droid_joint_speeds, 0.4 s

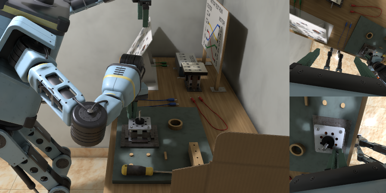R joints 78 57 -57 128 76 -102 143, 391 -256 100, 1 1 -100, -98 -19 -1, 7. L joints 129 13 -71 80 -78 114 -108, 482 46 376, 0 0 -100, 0 -100 0, 110. Torso joints 437. Base. Camera 233 -1248 734, 18 86 -48, 98 -19 3

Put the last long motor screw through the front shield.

[-0.03, -0.01, 0.03, -0.01, 0.00, -0.02, 0.03, 0.80, 0.00, 0.00, 0.00, 0.00, 0.00, 0.00, 0.00, 0.00, 0.000, 0.000, 0.000, 0.000]
